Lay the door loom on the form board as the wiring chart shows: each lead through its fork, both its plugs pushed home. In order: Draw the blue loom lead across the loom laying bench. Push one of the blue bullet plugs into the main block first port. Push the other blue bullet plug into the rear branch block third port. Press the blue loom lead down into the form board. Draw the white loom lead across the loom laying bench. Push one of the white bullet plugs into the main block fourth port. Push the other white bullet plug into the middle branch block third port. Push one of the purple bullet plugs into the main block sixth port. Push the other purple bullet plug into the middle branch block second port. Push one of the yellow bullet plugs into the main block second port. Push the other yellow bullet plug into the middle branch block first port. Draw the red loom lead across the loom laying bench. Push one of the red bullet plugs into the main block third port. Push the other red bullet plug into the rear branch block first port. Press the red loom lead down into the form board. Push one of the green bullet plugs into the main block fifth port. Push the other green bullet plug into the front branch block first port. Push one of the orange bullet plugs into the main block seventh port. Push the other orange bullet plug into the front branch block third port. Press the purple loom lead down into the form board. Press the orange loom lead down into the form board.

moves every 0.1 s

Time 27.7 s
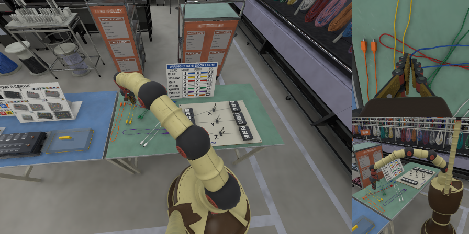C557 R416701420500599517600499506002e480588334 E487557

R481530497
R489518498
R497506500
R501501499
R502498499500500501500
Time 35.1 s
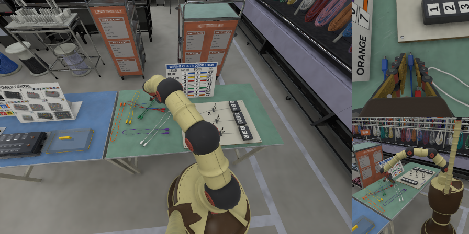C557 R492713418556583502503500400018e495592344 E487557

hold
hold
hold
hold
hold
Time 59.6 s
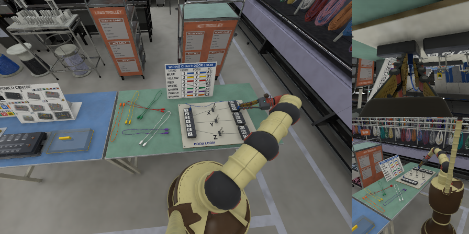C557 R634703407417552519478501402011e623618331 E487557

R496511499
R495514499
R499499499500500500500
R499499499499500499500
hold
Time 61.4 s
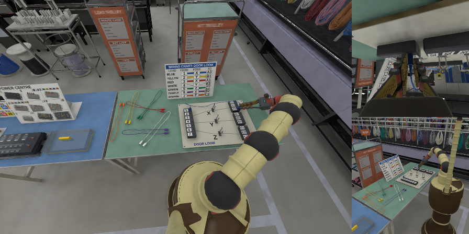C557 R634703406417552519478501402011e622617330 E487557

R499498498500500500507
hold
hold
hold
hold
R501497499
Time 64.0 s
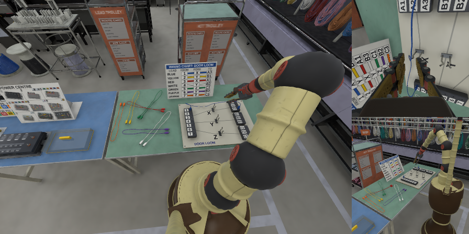C557 R596674402474589537507540409026e572545308 E487557

hold
hold
hold
hold
hold
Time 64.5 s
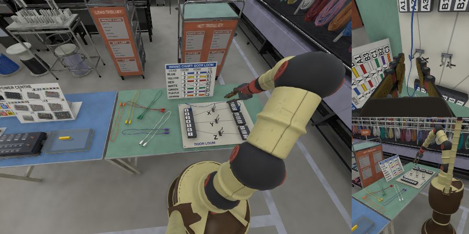C557 R596674402474589537507540409026e572545307 E487557

R500498499
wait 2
R499498498
hold
R499499500497500499500
R499500504492500499500
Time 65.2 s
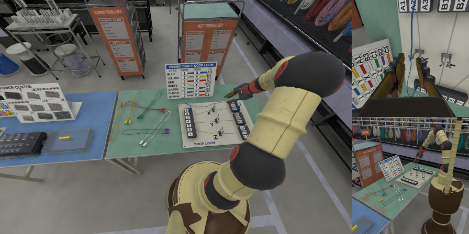C557 R596674402474590536507539408026e572545308 E487557

R498502509485500499500
R498504513478500499500
R498505515474500498500
R499505515473501497500
R499503511478501497500
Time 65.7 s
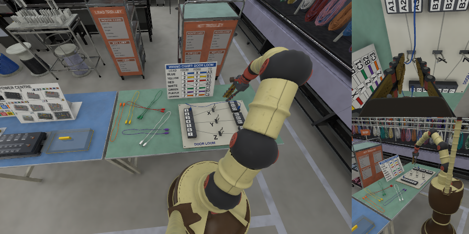C557 R596676408476597500507502400026e574555326 E487557

R499501507484500498500
R499499502491500499500
hold
hold
hold
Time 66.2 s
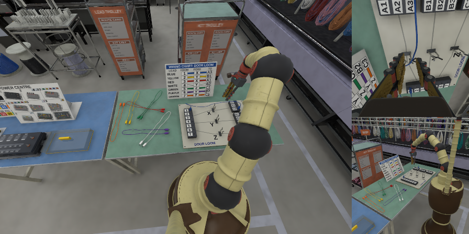C557 R596677410477596485506486401026e575562334 E487557

hold
hold
hold
R499499500
R499499500
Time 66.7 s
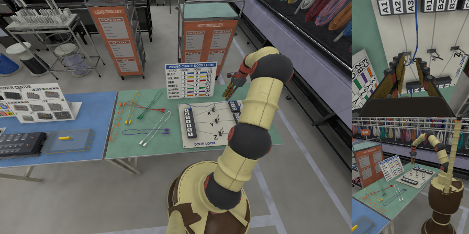C557 R596677411477596485506486401026e575563334 E487557

R499499500
hold
hold
R495498495503505497500
R490499492507510493500
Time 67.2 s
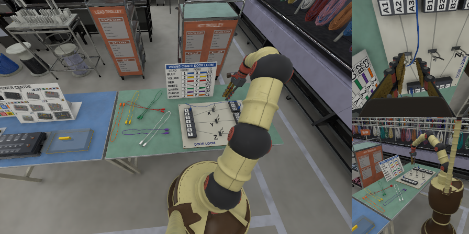C557 R596678411478597487504487401026e574562333 E487557

R484504488509515486500
R483511487509516482500
R487519491506511486500
R495523497502505493500
R501521500500501497500
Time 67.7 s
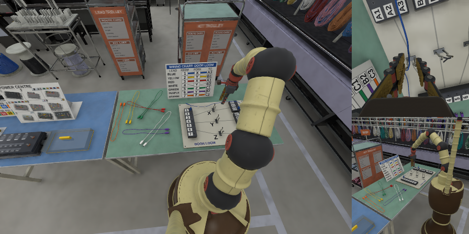C557 R591685408499600500483500402026e566554327 E487557

R502513500
R500503498
R498499496500500500500
hold
hold
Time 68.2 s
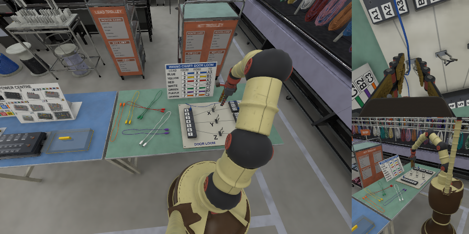C557 R590689407500600500483500402026e565555328 E487557

R500499500500500500474
hold
hold
hold
hold
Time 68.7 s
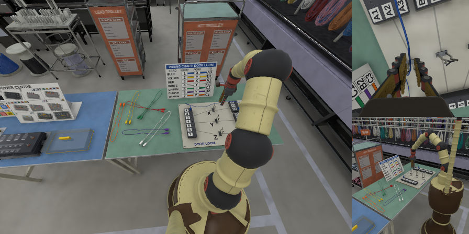C557 R590689407499600500483500402013e565555327 E487557

hold
hold
R499498499
hold
hold
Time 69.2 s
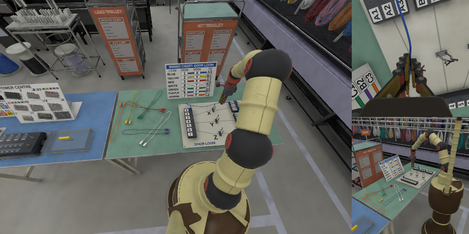C557 R590689407499600500483500402001e565555328 E487557

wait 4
R500498498
hold
R499498498
R499498498
hold
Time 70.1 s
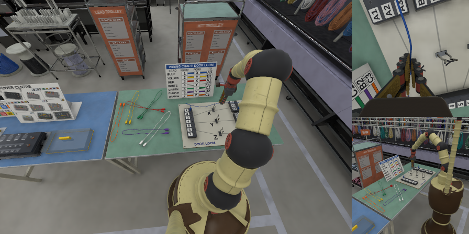C557 R590689407499600500483500402001e565555327 E487557

hold
R502496499500499502500
R506493500501498505500
R513489499501497509500
R517486496502494512500
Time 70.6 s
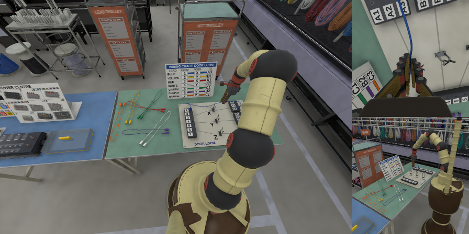C557 R593687407493600501485500401001e568555327 E487557

R518485488502491516500
R515486480502489517500
R511490474501489514500
R507493474500490510500
R503496478499492506500
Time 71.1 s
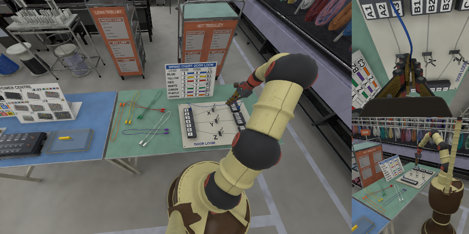C557 R600682397468595499504501400001e578556323 E487557

R502498485499495503500
R500499492
R500499496
hold
hold
hold
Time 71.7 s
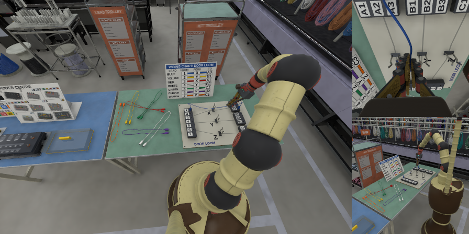C557 R600682394466594498507500400001e580555322 E487557

hold
R499498502
R499498506
R498498511
R498499514
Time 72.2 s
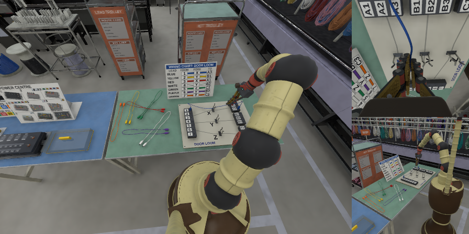C557 R600682398466594498507500400001e580557323 E487557

R498498512500500501500
R499498508
hold
R499498500
hold
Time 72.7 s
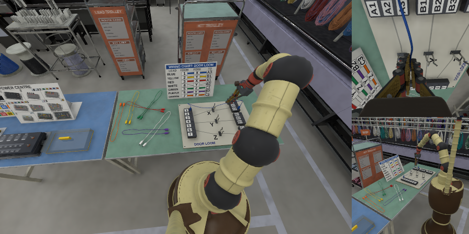C557 R600682401465594497507500400001e580559326 E487557

hold
R499502500
R499506500
R499512500500499499500
R499516501
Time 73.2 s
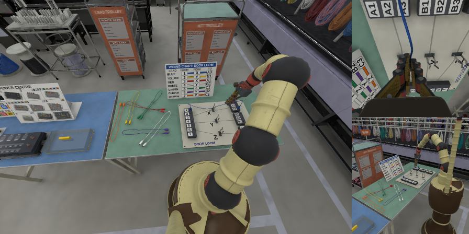C557 R600686402466594497507500400001e581560327 E487557

R499519500501500498500
R499520499501500496500
R499521498501500494500
R499522498501500493500
R499522499501500493500
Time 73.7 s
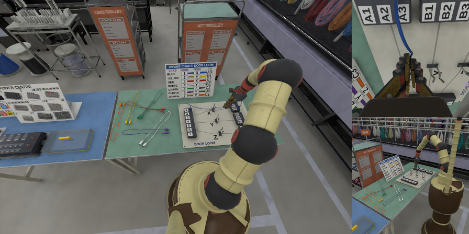C557 R600697402474597498507500400001e580564330 E487557

R500522499501500492500
R503522499501500491500
R506520499501500491500
R510516500501500492500
R511513500501501493500
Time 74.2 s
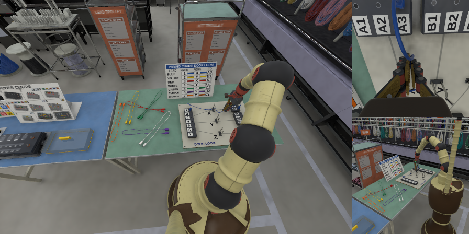C557 R603707402486599499508500400001e579567333 E487557

R509509500501500495500
R506504499501500497500
R503500499501500498500
hold
R499498499
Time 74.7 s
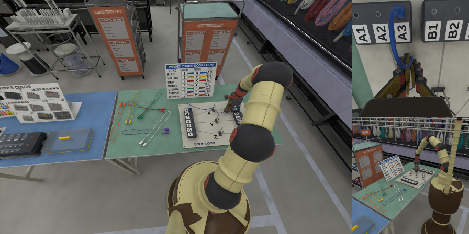C557 R606711402492600500507500400001e579569334 E487557

hold
hold
R500495500
R501492501500500501500
R504488503500500502500
R507486504499500503500
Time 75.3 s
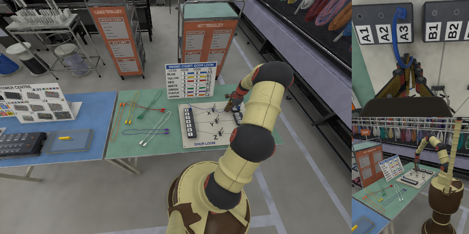C557 R607709403490600499507500400001e579568333 E487557

R510487506500500503500
R513489507500501502500
R515492506500500502500
R515494505
R511496504
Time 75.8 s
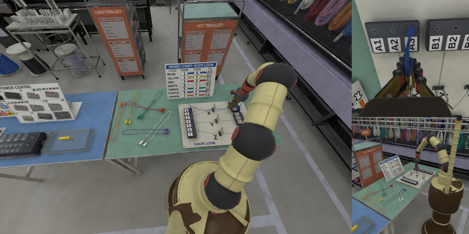C557 R613704406486599499507500400001e583570334 E487557

R507497502
R503497500
hold
hold
R500498499500500500540
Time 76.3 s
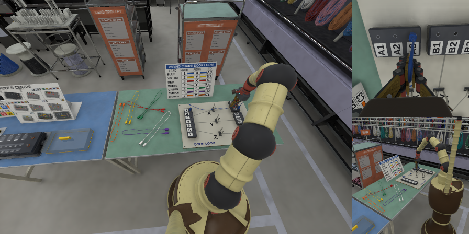C557 R616704407486599499507500400001e584571334 E487557

R500498499500500500540
R499498499500500500540
R499498498500500500540
hold
hold
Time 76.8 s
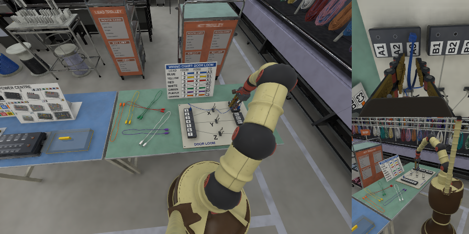C557 R616704407486599499507500400029e585571334 E487557

R499499499
hold
R499498499
hold
R499496499
